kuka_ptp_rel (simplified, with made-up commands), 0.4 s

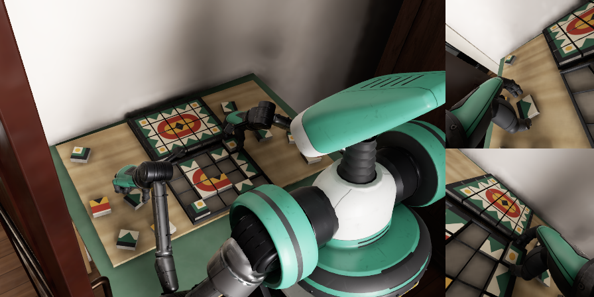R joints 50 21 -49 109 14 -93 52, 539 -39 58, 3 -1 -100, 100 0 3, 45, tips 14 16 124, 24 76 125, 6 76 125, -10 42 56, -22 42 51. L joints 15 33 0 124 16 -90 34, 500 314 48, 2 1 -100, -94 -33 -2, 58, tips 15 -10 124, 24 -83 125, 6 -83 126, -10 -40 66, -21 -39 60. Torso joints 183. Base. Camera -258 570 1070, 56 -40 -72, -52 -85 7

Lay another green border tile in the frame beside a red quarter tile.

R: PTP_REL {A1 -0.77, A2 0.29, A3 -0.88, A4 -0.82, A5 -0.67, A6 1.67, A7 0.62}
R: GRIP(29.7)
L: PTP_REL {A1 -1.77, A2 -0.41, A3 -0.37, A4 -1.19, A5 -1.08, A6 2.79, A7 0.15}
L: GRIP(58.1)
